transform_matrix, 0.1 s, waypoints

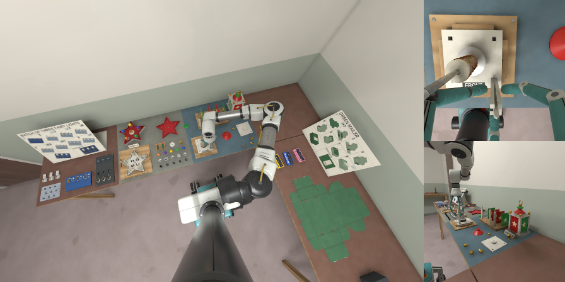R 392 -109 115, 1 -2 -100, -50 -87 2, 25, tips 0 -19 199, 16 9 199, -16 10 200. Base. Camera 37 -23 1148, 35 -10 -93, -28 -96 0
matrix: 0.866 -0.500 0.005 0.392 -0.500 -0.866 -0.023 -0.109 0.016 0.017 -1.000 0.115; gripper: 0.025; thumb: 0.000 -0.019 0.199; index: 0.016 0.009 0.199; middle: -0.016 0.010 0.200
base: 0.000 0.000 0.000

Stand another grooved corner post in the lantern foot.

matrix: 0.866 -0.500 0.005 0.393 -0.500 -0.866 -0.023 -0.108 0.016 0.017 -1.000 0.132
